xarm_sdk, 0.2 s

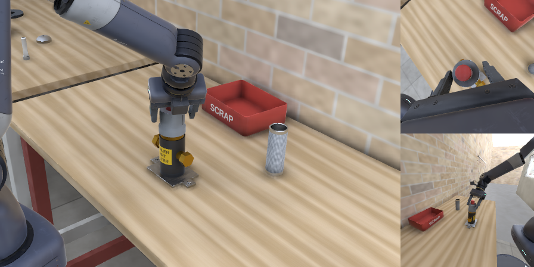R 472 -111 1001, 39 41 -83, 74 -67 2, 72. Base. Camera -315 -719 1509, 72 49 -49, 57 -82 2
arm.set_servo_cartesian([471.9, -111.1, 1000.9, 178.9, -34.0, 48.3])
arm.set_gripper_position(558)
base.move(0.0, 0.0, 0.0)

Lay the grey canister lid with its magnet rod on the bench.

arm.set_servo_cartesian([470.7, -112.1, 1002.5, 179.6, -43.3, 29.9])
base.move(0.0, -0.1, 0.0)
